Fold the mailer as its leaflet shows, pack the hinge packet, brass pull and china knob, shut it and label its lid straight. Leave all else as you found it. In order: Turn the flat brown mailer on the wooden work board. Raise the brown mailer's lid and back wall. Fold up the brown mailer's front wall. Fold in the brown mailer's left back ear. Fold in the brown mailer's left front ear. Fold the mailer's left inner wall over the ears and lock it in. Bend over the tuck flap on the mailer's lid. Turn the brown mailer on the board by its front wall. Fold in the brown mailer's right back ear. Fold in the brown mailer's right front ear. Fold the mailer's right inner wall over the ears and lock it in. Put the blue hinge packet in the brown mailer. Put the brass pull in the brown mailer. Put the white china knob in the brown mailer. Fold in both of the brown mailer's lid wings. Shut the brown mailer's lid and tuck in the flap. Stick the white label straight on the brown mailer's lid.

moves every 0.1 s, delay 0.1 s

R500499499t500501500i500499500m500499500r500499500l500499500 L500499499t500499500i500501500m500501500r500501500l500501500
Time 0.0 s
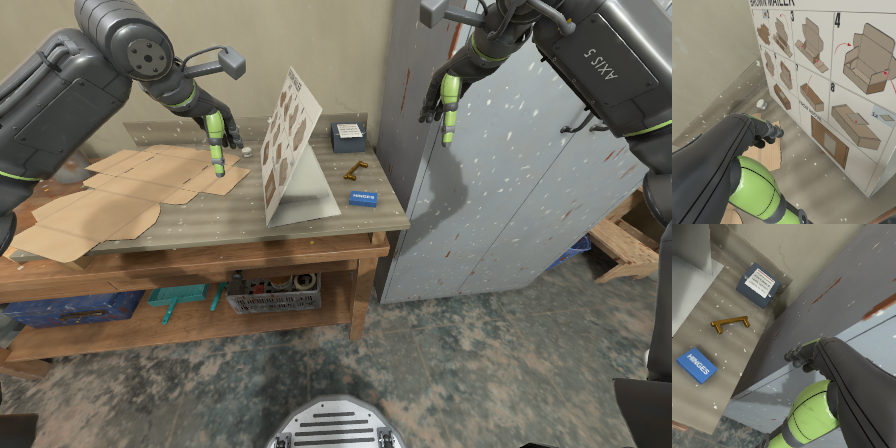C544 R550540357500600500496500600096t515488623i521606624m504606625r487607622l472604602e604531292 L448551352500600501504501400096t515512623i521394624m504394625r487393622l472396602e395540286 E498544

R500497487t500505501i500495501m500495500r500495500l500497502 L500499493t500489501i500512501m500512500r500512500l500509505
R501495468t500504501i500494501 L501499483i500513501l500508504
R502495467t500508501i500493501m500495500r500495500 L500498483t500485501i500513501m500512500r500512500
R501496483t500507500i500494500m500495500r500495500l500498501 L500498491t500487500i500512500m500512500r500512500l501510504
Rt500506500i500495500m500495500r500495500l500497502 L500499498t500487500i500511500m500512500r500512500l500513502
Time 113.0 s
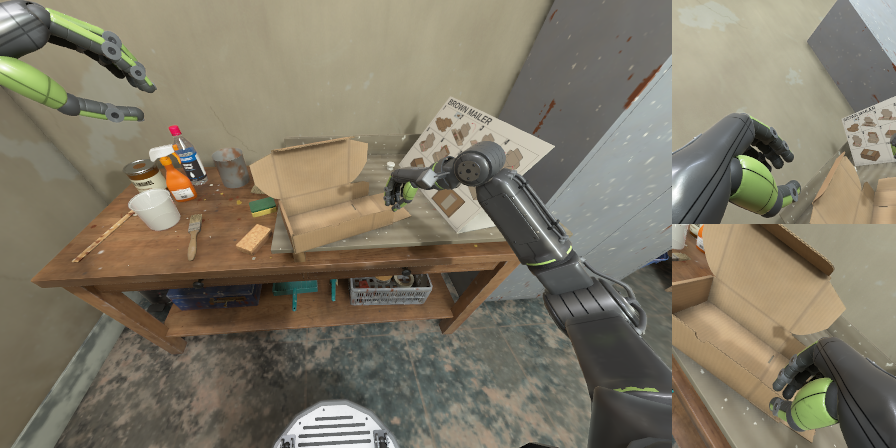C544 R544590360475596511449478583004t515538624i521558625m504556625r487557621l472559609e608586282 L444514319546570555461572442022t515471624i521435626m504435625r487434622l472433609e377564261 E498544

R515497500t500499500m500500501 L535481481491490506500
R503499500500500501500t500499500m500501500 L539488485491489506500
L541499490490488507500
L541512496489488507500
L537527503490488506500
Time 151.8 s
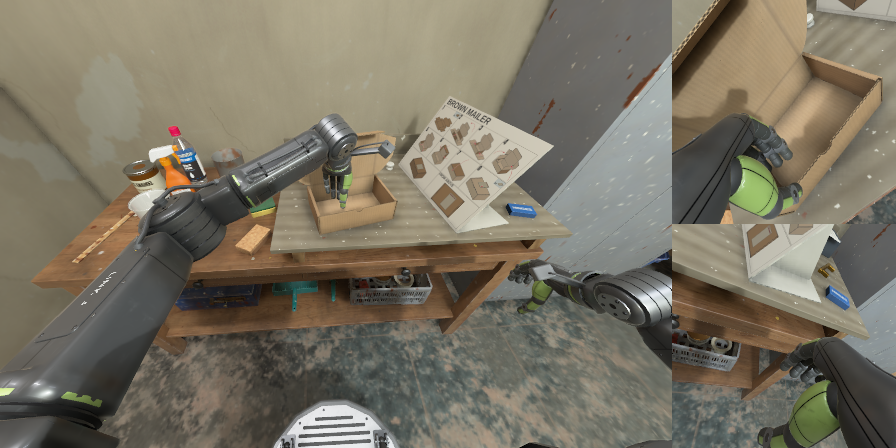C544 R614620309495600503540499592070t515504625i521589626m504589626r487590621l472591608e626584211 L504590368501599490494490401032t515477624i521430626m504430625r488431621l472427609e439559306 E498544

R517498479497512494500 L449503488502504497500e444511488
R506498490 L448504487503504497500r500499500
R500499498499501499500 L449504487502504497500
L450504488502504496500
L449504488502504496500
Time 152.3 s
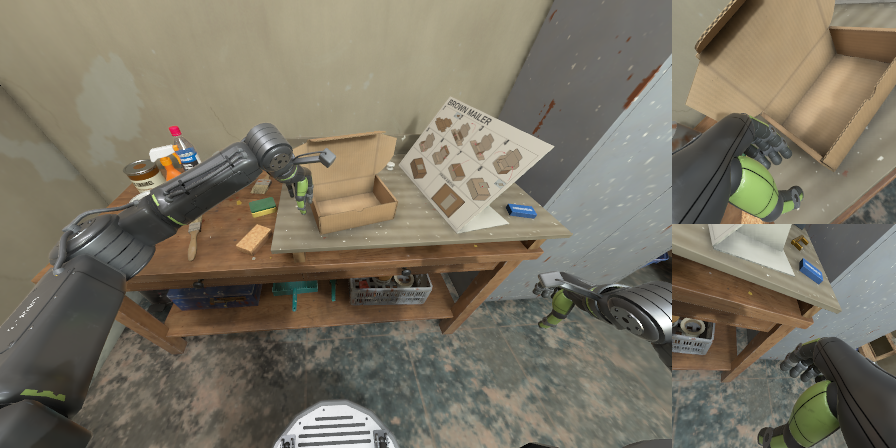C544 R620620303500600500550500587070t515504625i521589626m504589626r487590621l472591608e625585208 L477592362506600494486495401034t515478624i521429626m504429625r487428621l472426610e410565296 E498544

L449504487502504497500
L448504487503504497500
L448504487503504497500e460501464
L448504488502504497500
L449504488502504497500
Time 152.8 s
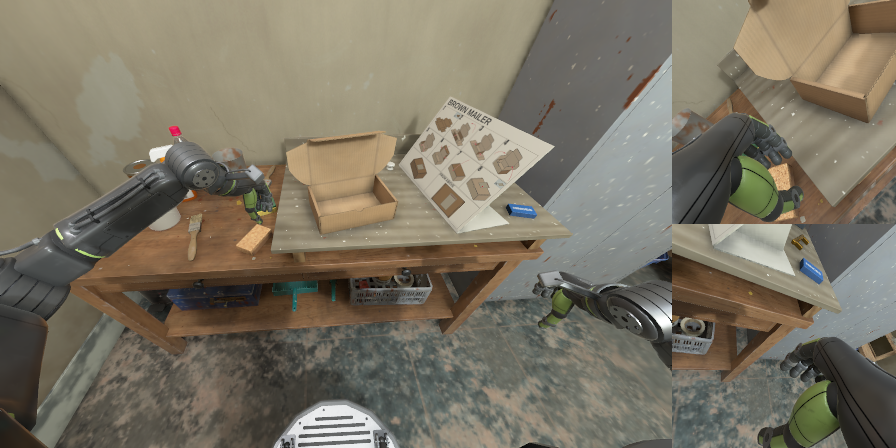C544 R620620303500600500550500587070t515504625i521589626m504589626r487590621l472591608e625585209 L450595356512599499478501402034t515478624i521429626m504429625r487428621l472426610e388568278 E498544

L449504488503504497500
L449504488503504497500
L449504488502504497500
L449504488502504497500
L462503491502503497500
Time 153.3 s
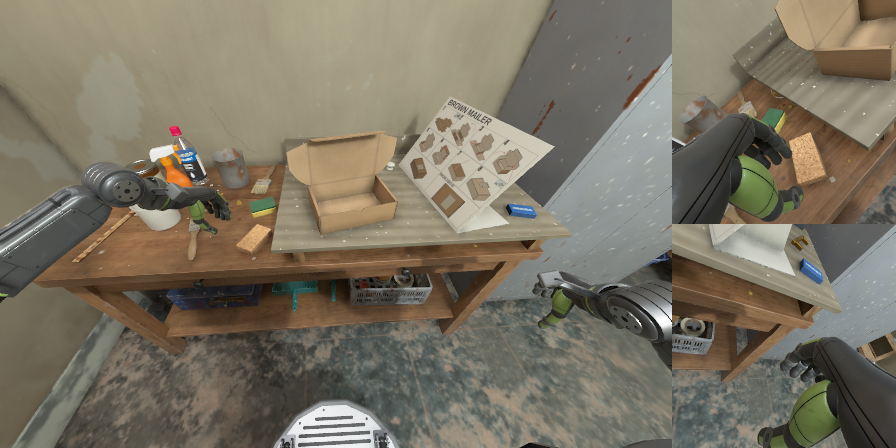C544 R620620303500600500550500587070t515504625i521589626m504589626r487590621l472591608e625585209 L422597350518598502471508405034t515478624i521429626m504429625r487428621l472426610e375566257 E498544

L483501496
hold
R501500500
hold
hold
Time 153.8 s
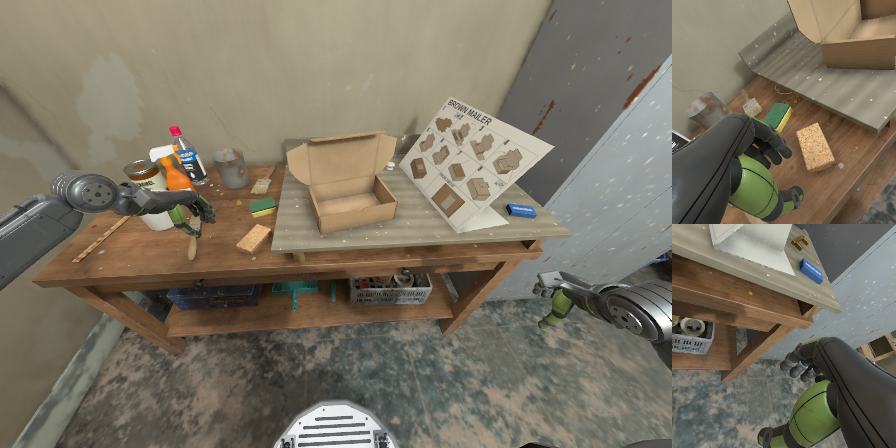C544 R620620303500600500550500587070t515504625i521589626m504589626r487590621l472591608e625585209 L418598349519598503470509405034t515478624i521429626m504429625r487428621l472426610e374565255 E498544

hold
R500499498 L500500500
hold
R500499499 L500500500
L500500500
hold
R502499499
R511497497501502503500
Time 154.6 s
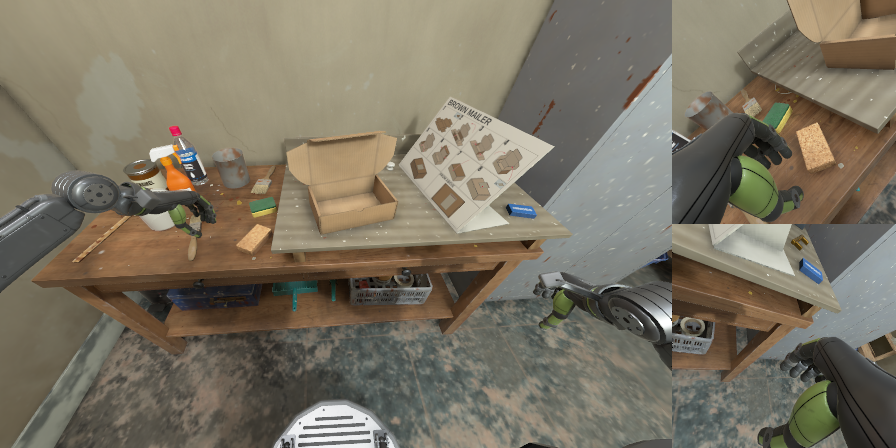C544 R620620303500600500550500587070t515504625i521589626m504589626r487590621l472591608e625585208 L418598349519598503470509405034t515478624i521429626m504429625r487428621l472426610e374566255 E498544

R520496494503504505500
R516497494503503503500
hold
R500499499500501500500
R499499500
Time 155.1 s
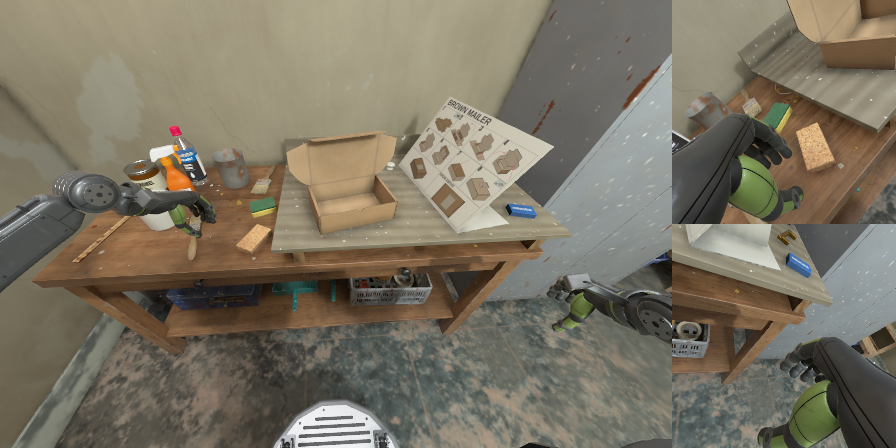C544 R626619301496600503553499585070t515504625i521589626m504589626r487590621l472591608e622588205 L418598349519598503470509405034t515478624i521429626m504429625r487428621l472426610e374566255 E498544

hold
hold
R500499500
R500497500 L500498500
R500492500e501490500 L500492500e499490500
R500484500e501481499 L500483500e499481499
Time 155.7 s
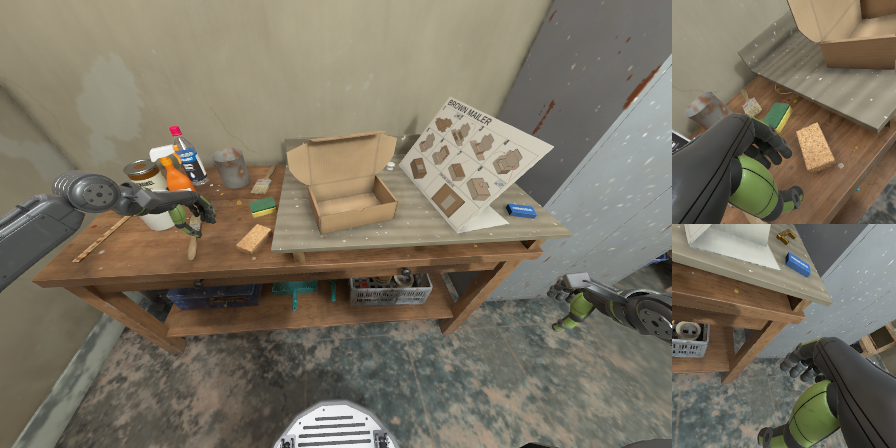C544 R626618301496600503554500584070t515504625i521589626m504589626r487590621l472591608e623586205 L418598349519598503470509405034t515478624i521429626m504429625r487428621l472426610e374564255 E498544

R500477500e501477500 L500476500e500477499
R500473500e501478501 L500474499e500478500
R500475500e501479501 L500475499e500479500
R500479500e500480500 L500479500e500480500
R500480499e500480500 L500480500e500480500
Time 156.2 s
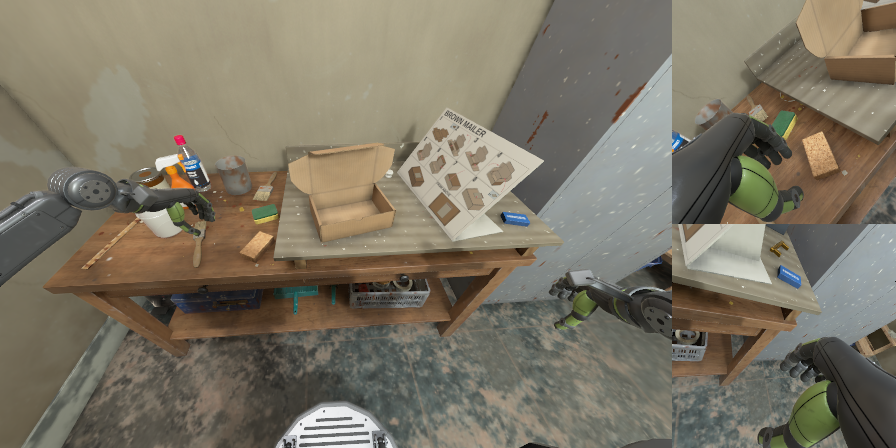C544 R626617301496600503554500584070t515504625i521589626m504589626r487590621l472591608e623585205 L418596349519598503470509405034t515478624i521429626m504429625r487428621l472426610e374563255 E498544

R500481499e499481499 L500481500e500481500
R500486499e498482498 L500487499e500482499
L500495499
hold
hold
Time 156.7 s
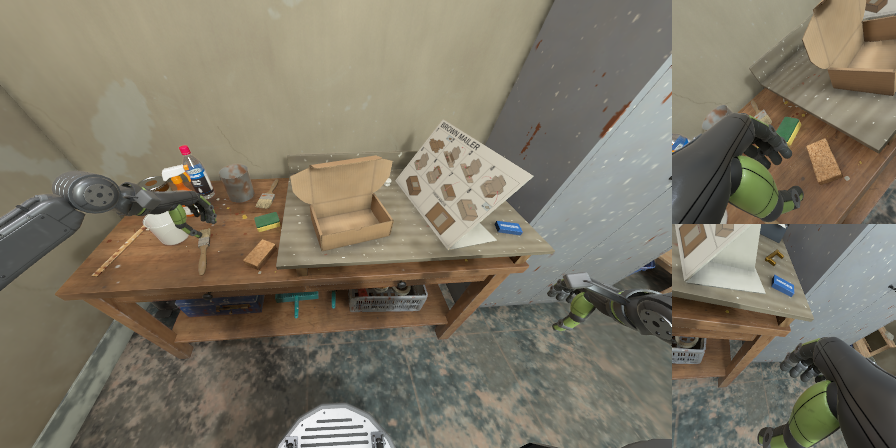C544 R626619301496600503554500584070t515504625i521589626m504589626r487590621l472591608e623587204 L418599349519598503470509405034t515478624i521429626m504429625r487428621l472426610e374565254 E498544

hold
hold
B500499501
R499499500 B501494504
B502485509
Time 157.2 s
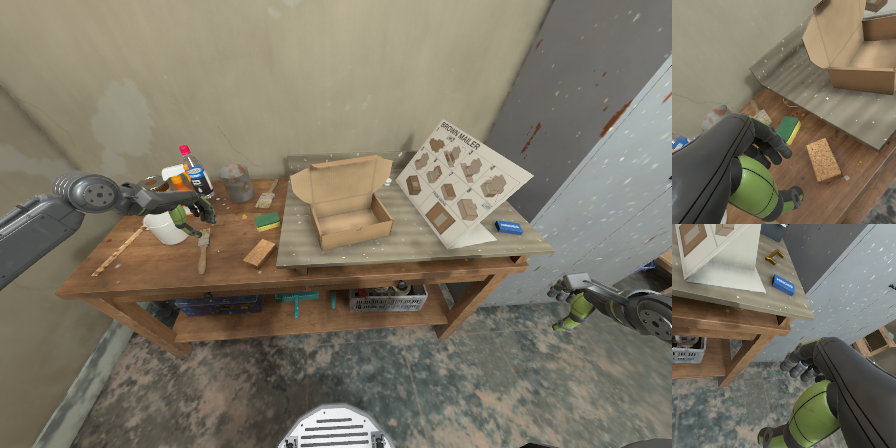C544 R626618301496600503554500584070t515504625i521589626m504589626r487590621l472591608e624587205 L418598349519598503470509405034t515478624i521429626m504429625r487428621l472426610e375565254 E498544

B503475515
B504466520
B506459524
B507452528
B508446533
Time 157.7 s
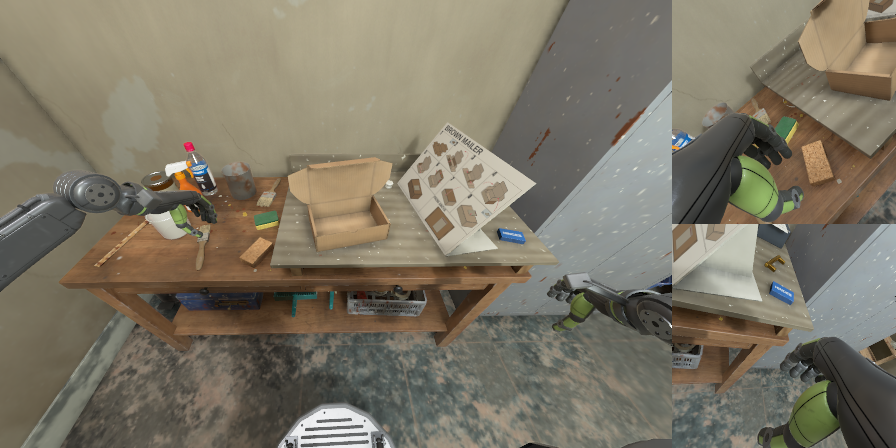C544 R626619301496600503554500584070t515504625i521589626m504589626r487590621l472591608e626587207 L419598349519598503470509405034t515478624i521429626m504429625r487428621l472426610e377565254 E498544

B508442536
B509440536
B509439537
B509438538
B509440537
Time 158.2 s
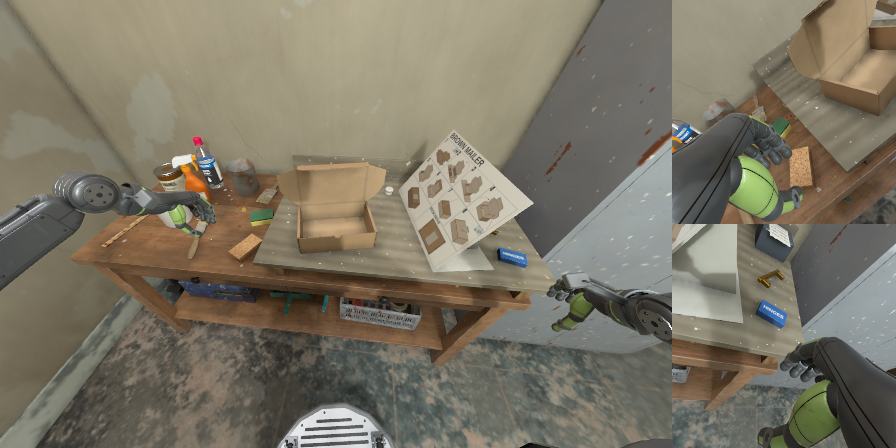C544 R626619301496600503554500584070t515504625i521589626m504589626r487590621l472591608e626587207 L418598349519598503470509405034t515478624i521429626m504429625r487428621l472426610e377565253 E498544

B509443534
B508447532
B506453529
B505460525
B504467520
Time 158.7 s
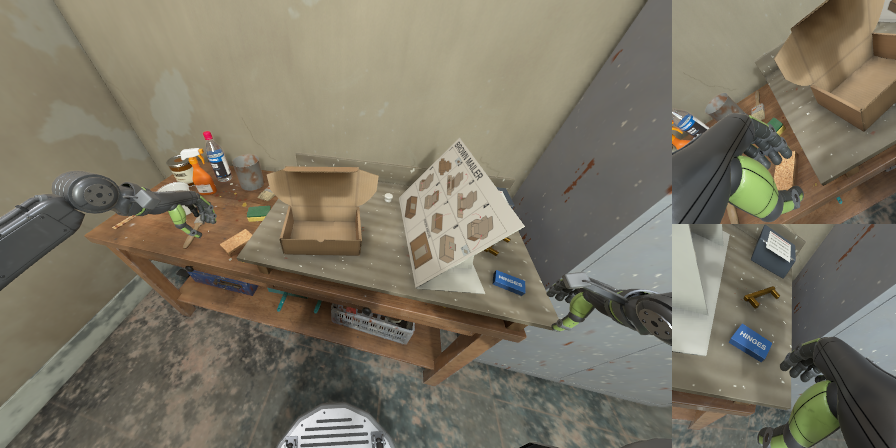C544 R625619301495600503554500584070t515504625i521589626m504589626r487590621l472591608e624587206 L418598349519598503470509405034t515478624i521429626m504429625r487428621l472426610e375565253 E498544

B503476514
B502485509
R498498499
hold
hold
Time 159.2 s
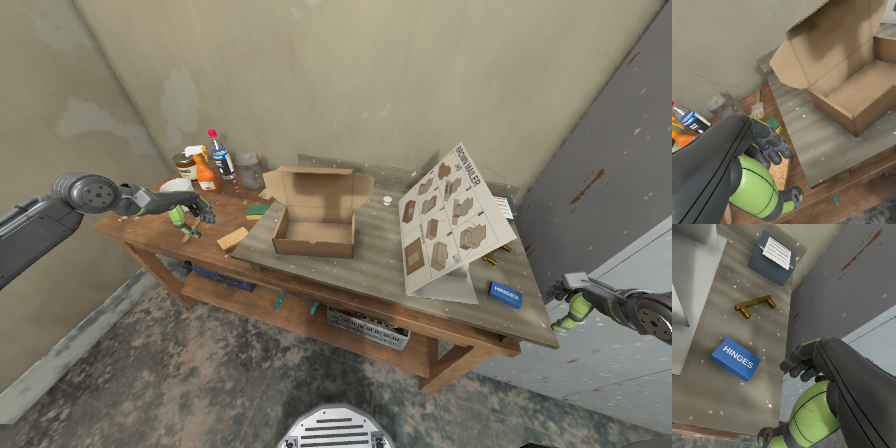C544 R625619301496600503554500584070t515504625i521589626m504589626r487590621l472591608e621587204 L417598349519598503470509405034t515478624i521429626m504429625r487428621l472426610e373565254 E498544

hold
hold
hold
hold
hold
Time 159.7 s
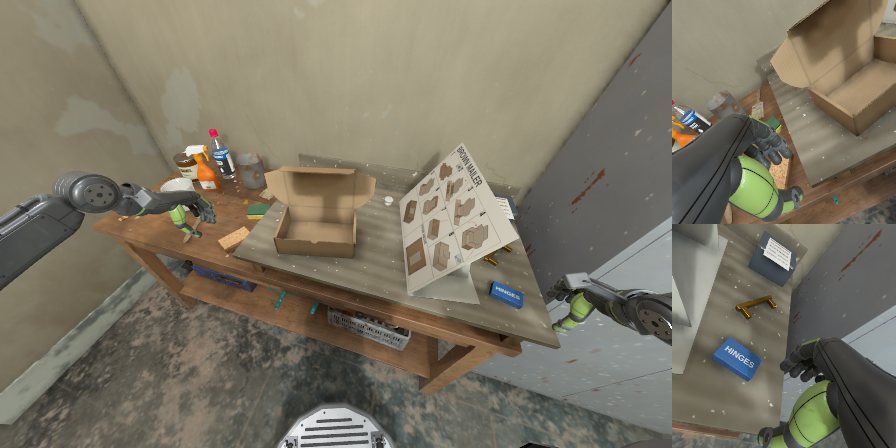C544 R626619301496600503554500584070t515504625i521589626m504589626r487590621l472591608e622587204 L418598349519598503470509405034t515478624i521429626m504429625r487428621l472426610e374565255 E498544

hold
E498500
E483500
E456499
E422498
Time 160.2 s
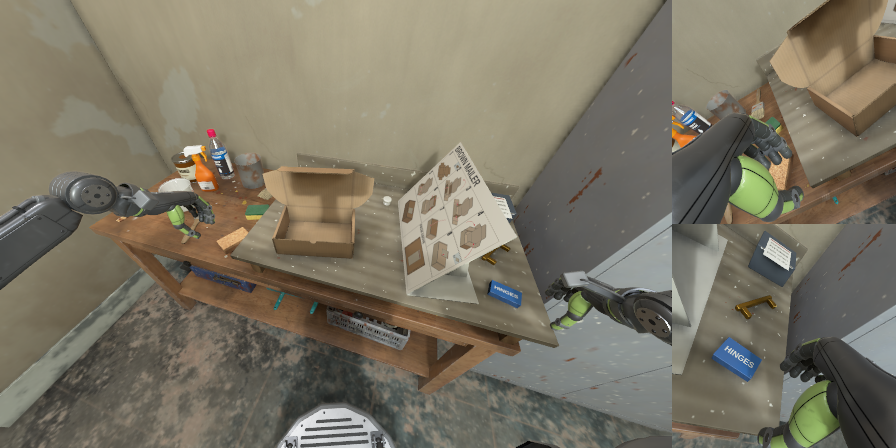C544 R623619305496600503551500586070t515504625i521589626m504589626r487590621l472591608e623587209 L414598346519598504473509404034t515478624i521429626m504429625r487428621l472426610e373565250 E496544

E391498
E370498
E362498
E368497
E388498
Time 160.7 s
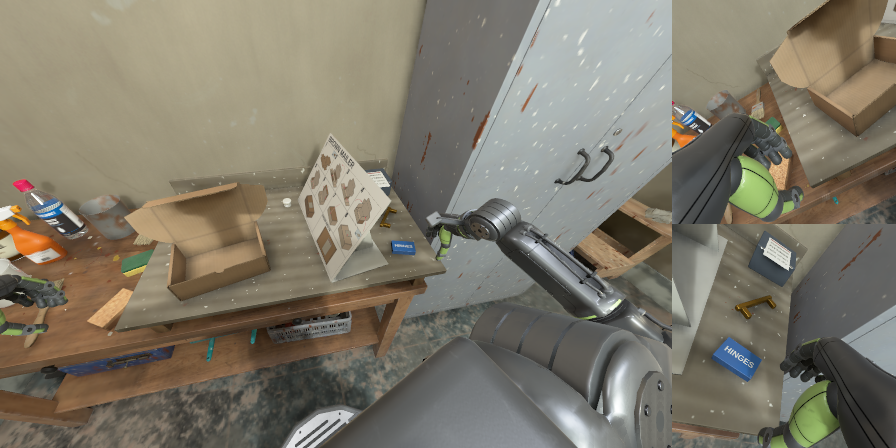C543 R554619360495600500491500600070t515504625i521589626m504589626r487590621l472591608e610587282 L360598272513598514534509406034t515478624i521429626m504429625r487428621l472426610e383565170 E460543

E420498
hold
hold
hold
hold
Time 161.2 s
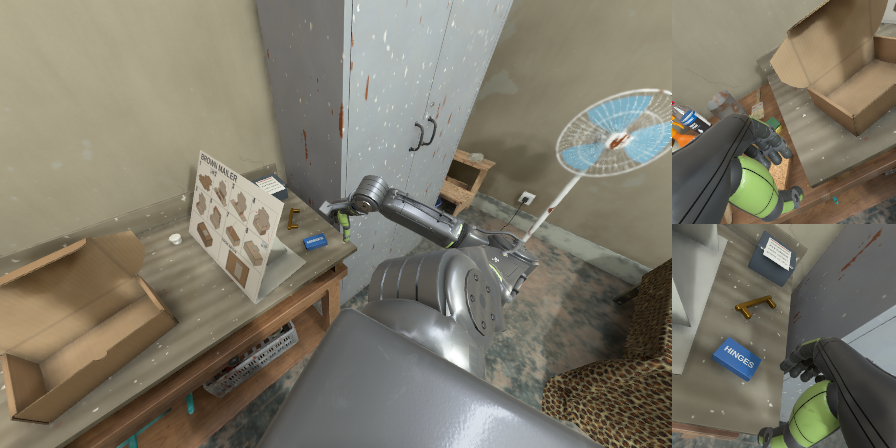C543 R505619369495600498458500591070t515504625i521589626m504589626r487590621l472591608e584587315 L353599220508598518564509423034t515478624i521429626m504429625r487428621l472426610e408565132 E440543

hold
hold
hold
R488503508499501501500
R476506516499502503500
R471508519499502503500
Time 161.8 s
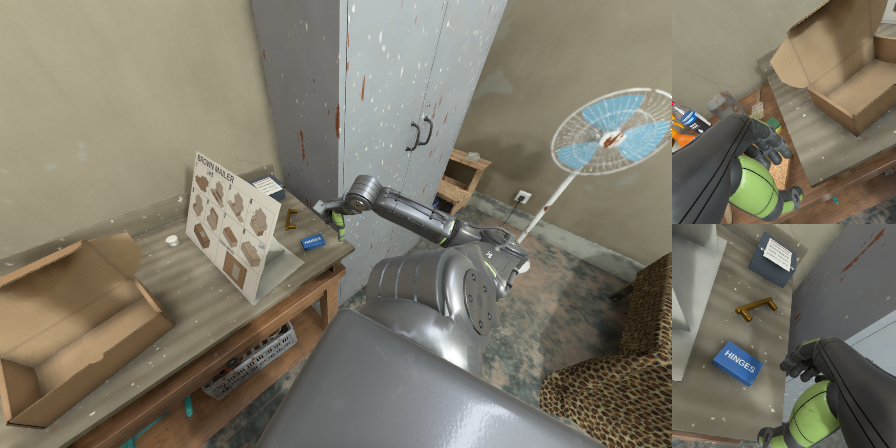C543 R499621373493600497459500591070t515504625i521589626m504589626r487590621l472591608e580587320 L352599220508598518564509424034t515478624i521429626m504429625r487428621l472426610e408565132 E440543

R473507518499502503500
R484503511
hold
hold
hold
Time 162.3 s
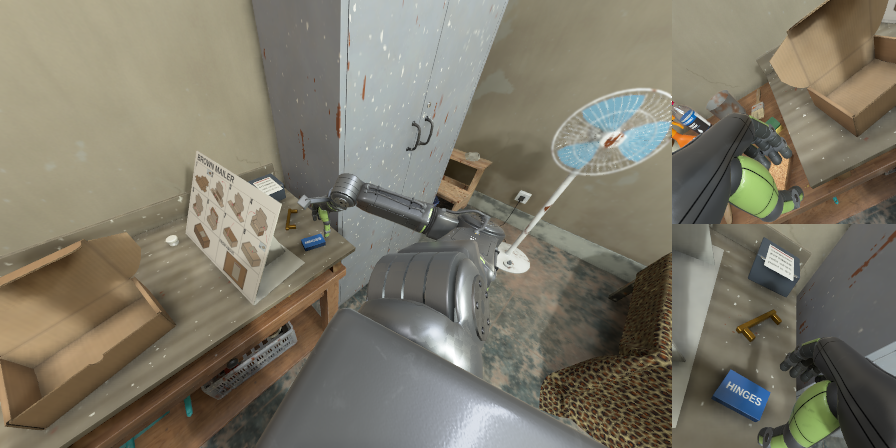C543 R492623378491599496460500592070t515504625i521589626m504589626r487590621l472591608e576585327 L353599220508598518564509424034t515478624i521429626m504429625r487428621l472426610e409565132 E440543

hold
hold
R491508498499499500500
R482516495499498500500t500503500i500497500m500497500r500497500l500498501
R481518495500498500500t500508500m500498500
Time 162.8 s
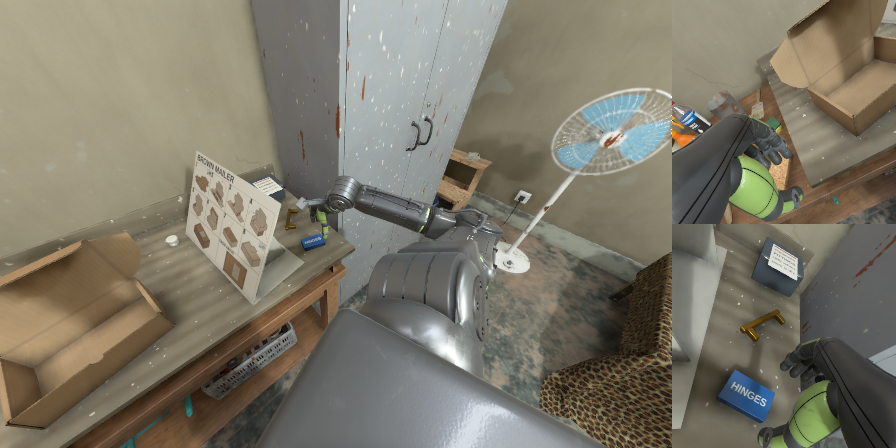C543 R487627377491599495459501591069t515504625i521589626m504589626r487590621l472591609e574584329 L353599220508598518564509424034t515478624i521429626m504429625r487428621l472426610e409565132 E440543

R485517496501498500500t500503500m500498500e492498508
R492516497t500509500i500495500m500497500e495500504
R498515498t500498500i499500500m500499500
R501515499i500501500
R500513500
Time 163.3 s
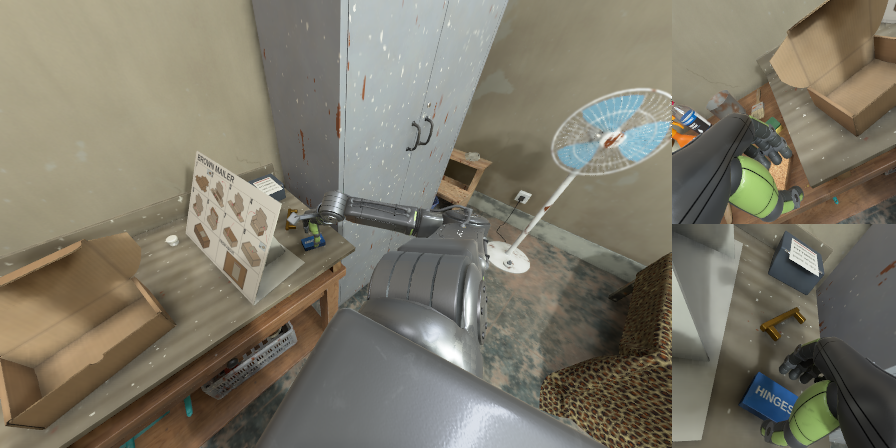C543 R483636376491599496457500590061t515509625i521585626m504586626r487587621l472589609e571585331 L353599220508598518564509424034t515478624i521429626m504429625r487428621l472426610e409565132 E440543

R500508500
R501502499
hold
hold
hold
hold
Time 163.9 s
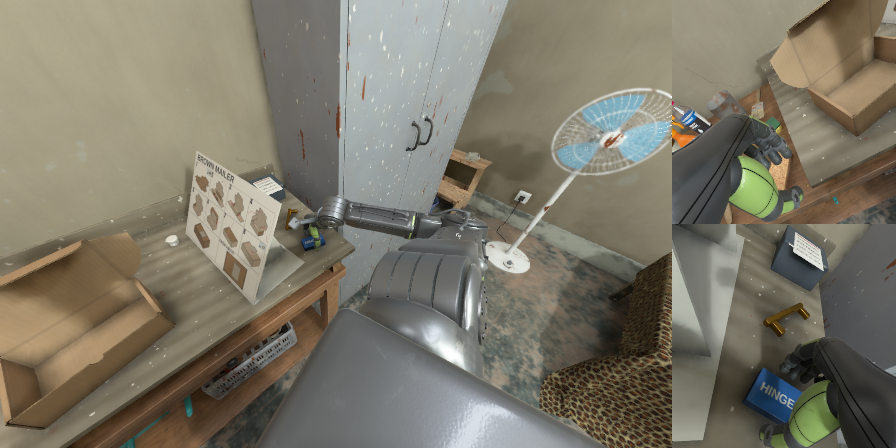C543 R483638376491599496457500590063t515508625i521586626m504586626r487587621l472589609e571586330 L353599220508598518564509424034t515478624i521429626m504429625r487428621l472426610e409565132 E440543

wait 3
Rt500504500i500496500m500495500r500495500l500497500
hold
Rt500504500i500496500m500495500r500495500l500497500
Rt500504500i500495500m500495500r500495500l500496500
Rt500504500m500495500r500495500l500496500
Rt500504500i500495500m500494500r500495500l500496500
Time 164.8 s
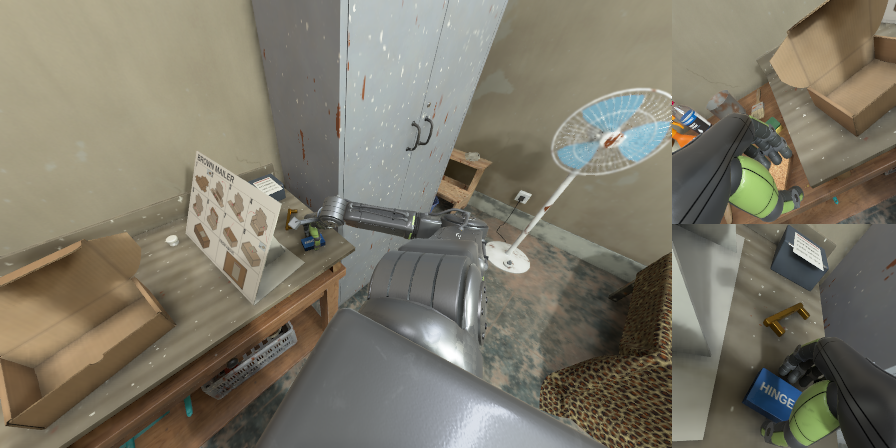C543 R483638376491599496457500590052t515513625i521580626m504579626r488580621l473583610e571586330 L353599220508598518564509424034t515478624i521429626m504429625r487428621l472426610e409565132 E440543

Rt500504500i500495500m500494500r500495500l500497500
Rt500504500i500494500m500494500r500495500l500497500
Rt500504500i500494500m500494500r500495500l500496500
Rt500499500i500494500m500500499r500495500
Rt500503499i500498499m500499499r500493500l500491500
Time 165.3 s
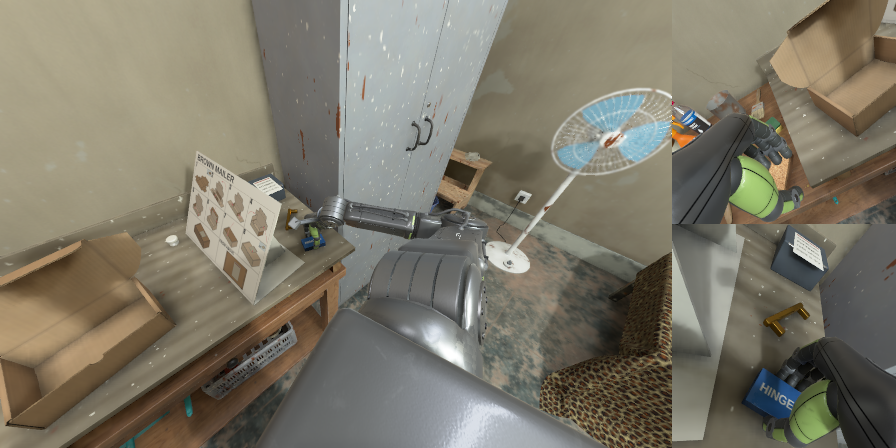C543 R483638376491599496457500590041t515516625i521573626m504572626r488572621l473578610e571586330 L353599220508598518564509424034t515478624i521429626m504429625r487428621l472426610e409565132 E440543

Rt500510499i500497499m500498499l500491500
Rt501516497i500495498m500496499r500499500
Rt501517497i500494499m500496499r500499500
Rt500516497i500493499m500495499r500498499
Ri499492499
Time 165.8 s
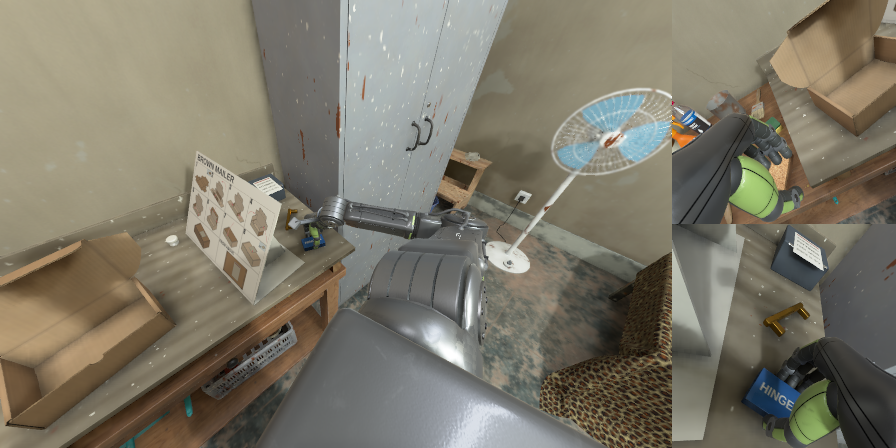C543 R483638376491599496457500590039t516518624i521573625m504571625r487570622l473569610e571586330 L353599220508598518564509424034t515478624i521429626m504429625r487428621l472426610e409565132 E440543

hold
hold
E508500
E532500
E564500
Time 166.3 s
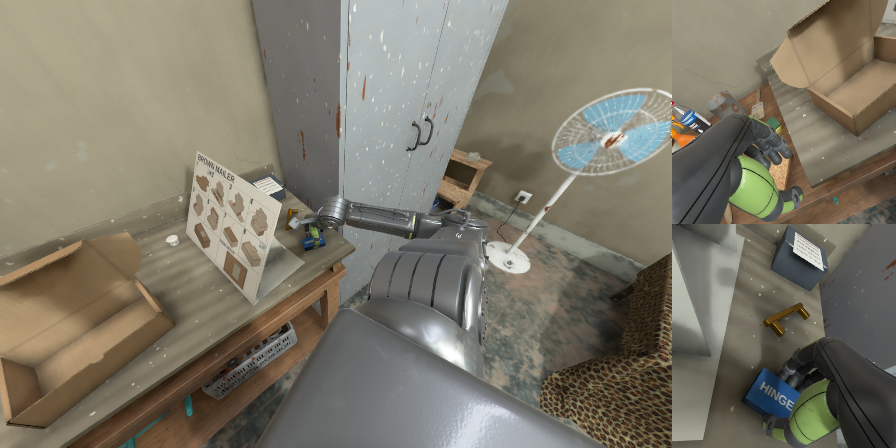C543 R486638376491599496459500591039t516518624i520572625m504571625r487570621l473568610e573586329 L353599222508598517562509422034t515478624i521429626m504429625r487428621l472426610e407565134 E441543

E594500
Rt498515498 E609500
R501498499 E604500
E580500
E547500
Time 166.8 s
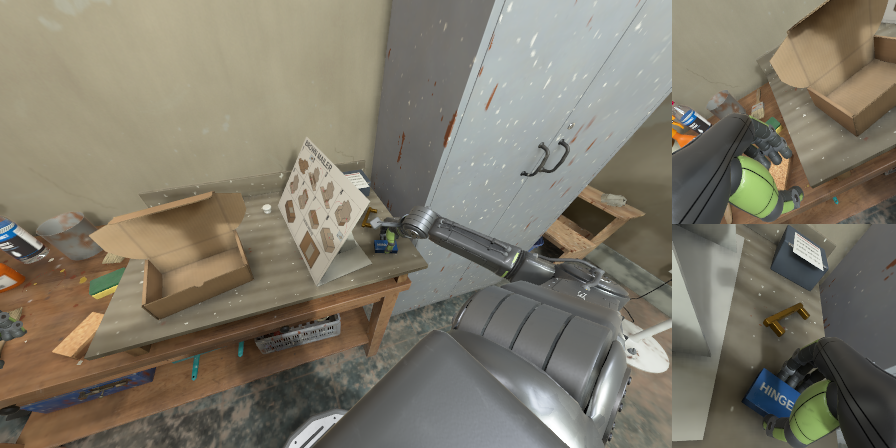C543 R560638366490599501507500600039t515517625i520572625m504571625r487570621l473568610e614586283 L369599294515598512518509402034t515478624i521429626m504429625r487428621l472426610e375565190 E469543

hold
R500499499
hold
hold
hold
hold
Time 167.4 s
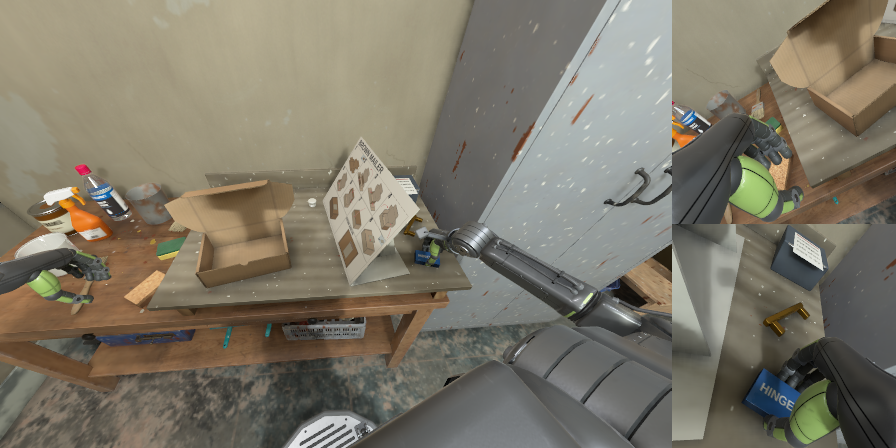C543 R576638358490599502518500598039t515517625i520572625m504571625r487570621l473568610e620586270 L378599309517598510507509401034t515478624i521429626m504429625r487428621l472426610e372565205 E476543

R501493499
R502486498
R508476496
R515467495501499501500
R515461495503497502500
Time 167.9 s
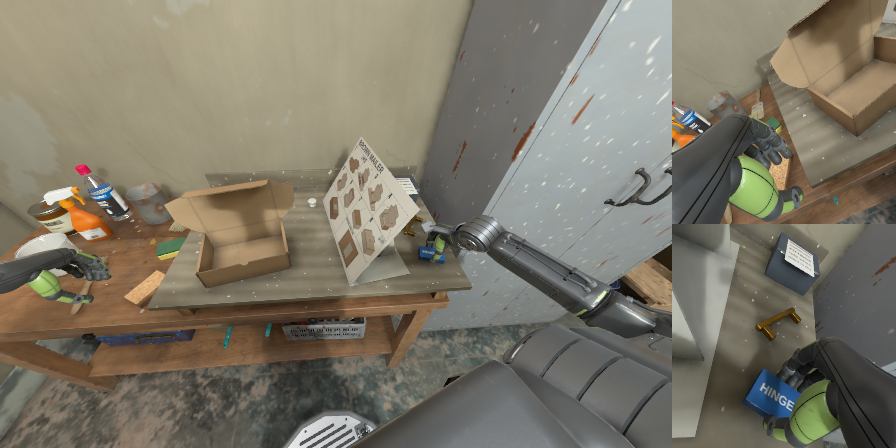C543 R579629357489599503518499598039t515517625i520572625m504571625r487570621l473568610e622583267 L378599309517598510507509401034t515478624i521429626m504429625r487428621l472426610e372565204 E476543

R510457497506495503500
R502455501511493505500
R495455504513492507500e499506489
R492456505514491507500e499505492
R492457505515490507500e498506494
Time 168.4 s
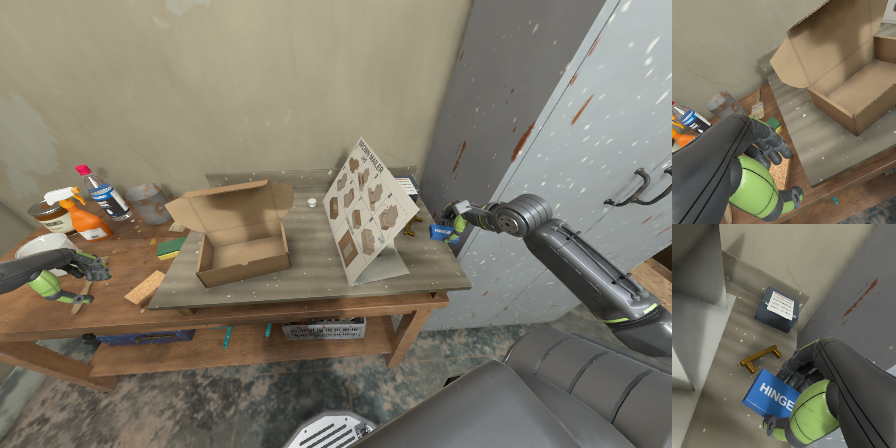C543 R579605359478596520506481598039t515517625i520572625m504571625r487570621l473568610e622586261 L378599309517598510507509401034t515478624i521429626m504429625r487428621l472426610e372565205 E476543

R491458504515490507500e498507495
R491458503515490506500
R490461503515490506500
R489462503515490506500
R487463502516490506500
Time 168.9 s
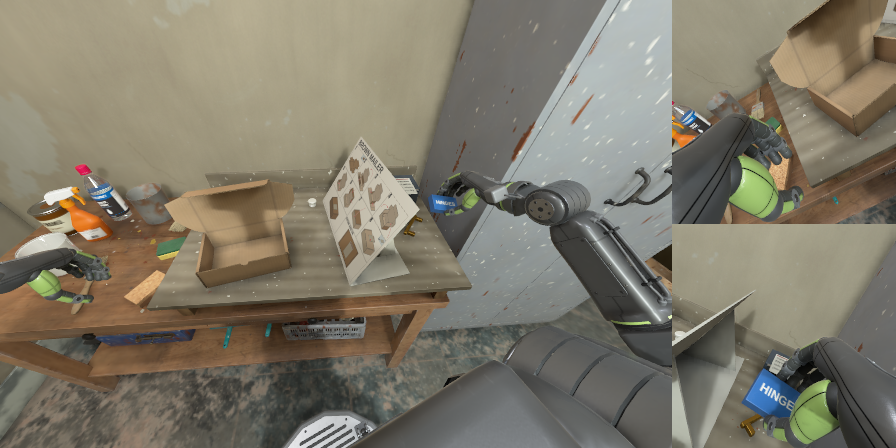C543 R574583363462583540492454588039t515517625i520572625m504571625r487570621l473568610e620589260 L378599309517598510507509401034t515478624i521429626m504429625r487428621l472426610e372565205 E476543

R485465502516490505500
R484467501516490504500
R482470500515490504500
R478472499515490503500e498501508
R473475499516490502500e498500510
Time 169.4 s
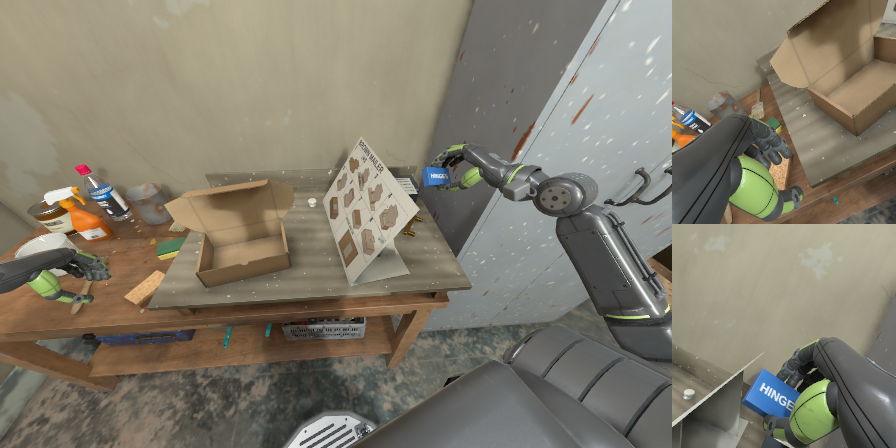C543 R563565364448566554481429568039t515517625i520572625m504571625r487570621l473568610e619591264 L378599309517598510507509401034t515478624i521429626m504429625r487428621l472426610e372565205 E476543

R466480497516489501500e497501512
R460486495515489499500e497499513
R454495494512491496500
R450503493509492494500
R449511492505494493500
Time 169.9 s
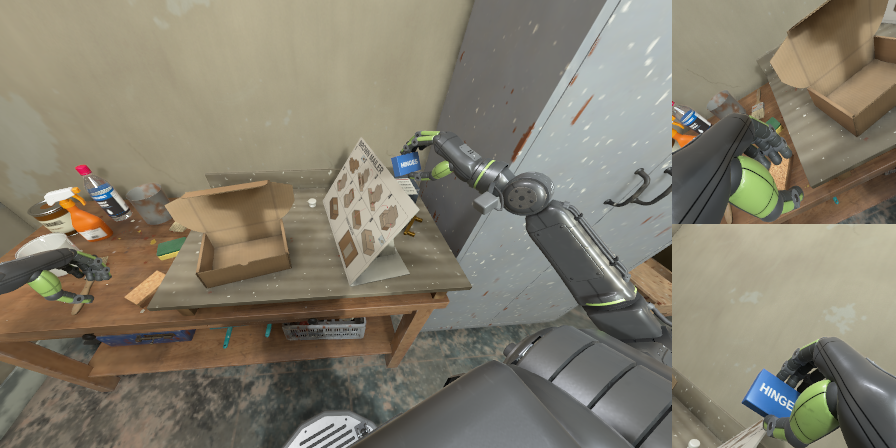C543 R540560363440555558466417544039t515517625i520572625m504571625r487570621l473568610e618588272 L378599309517598510507509401034t515478624i521429626m504429625r487428621l472426610e372565205 E476543

R451516492502496492500e493497525
R453519493499497491500e485506529
R454521495497497491500e478512532
R454524496494498490500
R455525497492499490500
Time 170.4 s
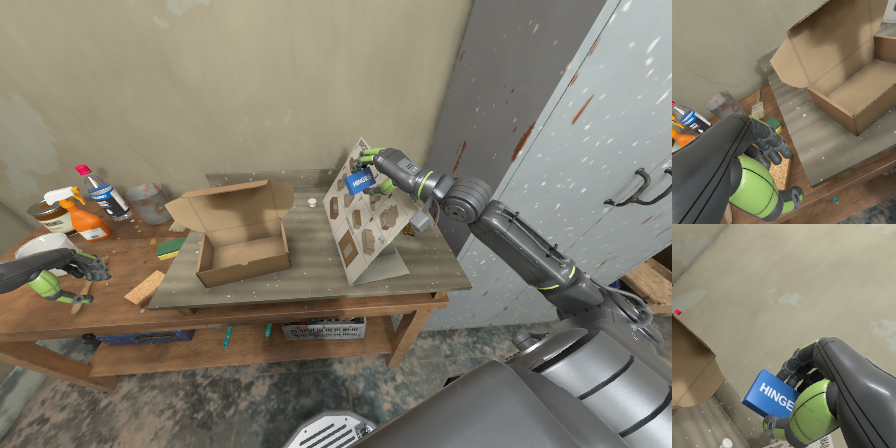C543 R513572360447567552449426544039t515517625i520572625m504571625r487570621l473568610e609591288 L378599309517598510507509401034t515478624i521429626m504429625r487428621l472426610e372565205 E476543

R455525497492500490500
R455526497491500490500
R455526498489500490500
R455525499488500490500
R454525500488500489500
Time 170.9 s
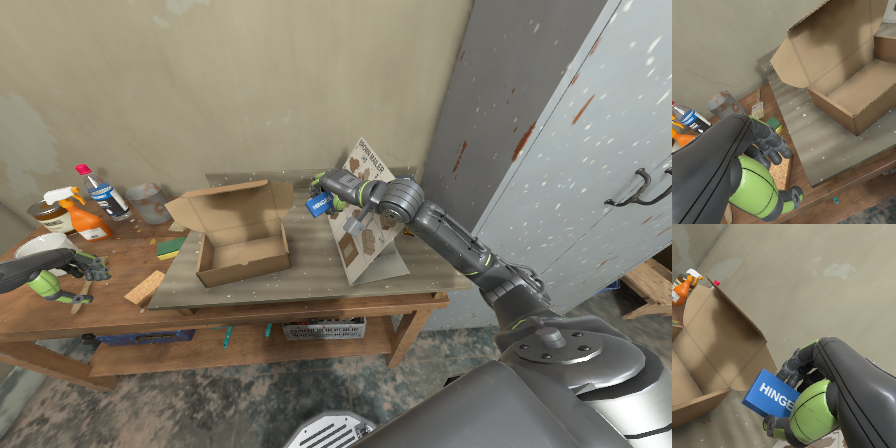C543 R488587358461584537436446555039t515517625i520572625m504571625r487570621l473568610e584599305 L378599308517598510507509401034t515478624i521429626m504429625r487428621l472426610e373565204 E476543

R454525501487500489500
R454525501486500490500
R455525502485501490500
R455525503485501490500
R455525504485501491500
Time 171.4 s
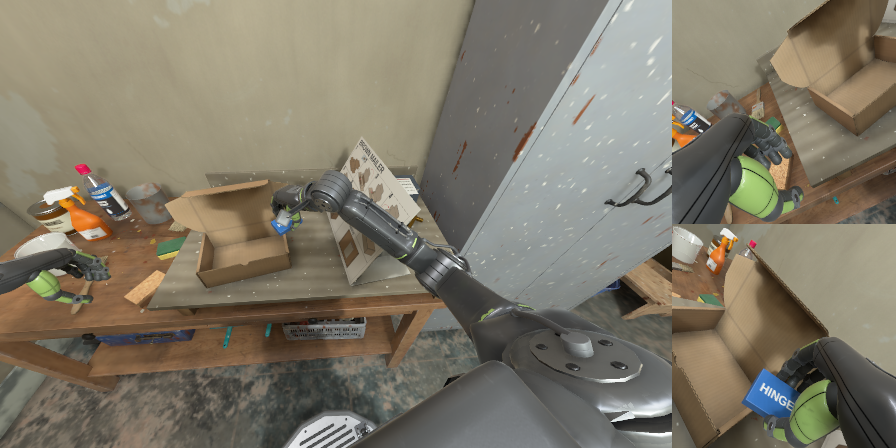C543 R463602358481597512429477566039t515517625i520572625m504571625r487570621l473568610e554598315 L379599308517598510507509401034t515478624i521429626m504429625r487428621l472426610e373565204 E476543

R455525504484501491500
R460523504485501491500
R476513503491501495500
hold
R503498500
